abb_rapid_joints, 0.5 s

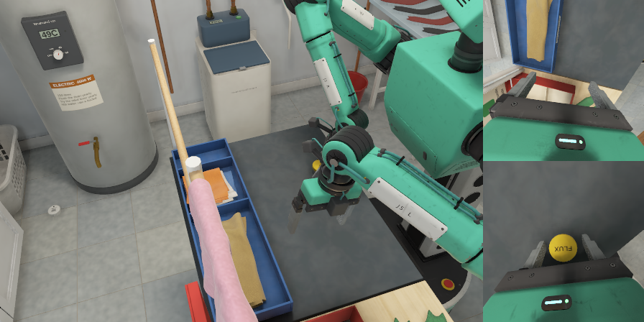R joints 129 3 -131 134 88 -56 154, 388 -74 24, 28 -20 -94, -57 -82 1, 74. L joints 109 51 -86 108 98 -98 -32, 564 250 235, 18 0 -98, -98 0 -18, 108. Torso joints 503. Base. Camera 828 675 923, -17 -68 -71, -96 29 -5
T_ROB_R: MoveAbsJ [129.5,3.4,-130.8,134.0,88.2,-56.2,154.0], vmax, fine, tool0;
T_ROB_R: g_MoveTo 74.1;
T_ROB_L: MoveAbsJ [108.7,51.0,-86.3,107.9,98.2,-97.7,-32.4], vmax, fine, tool0;
T_ROB_L: g_MoveTo 108.5;
Set_torso [503.5];
Set_base [0.0,0.0,0.0];

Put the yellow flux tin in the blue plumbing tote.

T_ROB_R: MoveAbsJ [129.6,3.4,-130.7,133.9,88.2,-56.3,154.0], vmax, fine, tool0;
T_ROB_R: g_MoveTo 62.1;
Set_base [0.0,-0.1,0.0];
